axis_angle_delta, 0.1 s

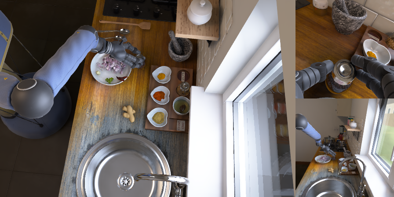R 862 42 983, 76 17 -63, 38 -90 21, 38, tips 0 -33 177, 15 21 178, -15 33 178. Base. Camera 944 -640 2214, -1 35 -94, 100 9 2

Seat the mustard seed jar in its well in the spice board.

position: 0.0 0.0 0.0; gripper: 2.1; thumb: 0.0 1.4 -0.4; index: 0.0 -0.1 -0.2; middle: 0.0 -1.1 -0.3
base: 0.0 0.0 0.0
